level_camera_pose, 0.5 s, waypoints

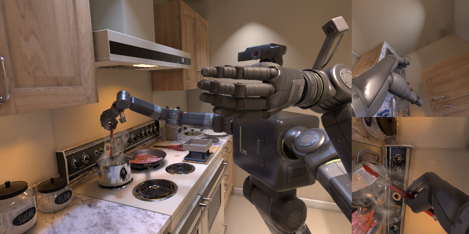R -365 239 1173, -4 70 71, -98 12 -17, 5, tips 16 33 123, 21 55 125, 4 53 123, -12 51 120, -27 49 108. L 62 -10 346, -94 -17 28, 30 -11 95, 96, tips 15 12 123, 21 -106 124, 4 -106 125, -13 -107 122, -28 -104 102. Base. Camera 567, -1 16 99, 100 4 0
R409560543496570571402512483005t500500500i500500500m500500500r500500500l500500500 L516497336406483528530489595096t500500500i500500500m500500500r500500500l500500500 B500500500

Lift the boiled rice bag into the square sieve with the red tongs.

R409560543496570571402512483000t499542476i498475486m501484490r501496498l500498499 L515497336406483528530489595096
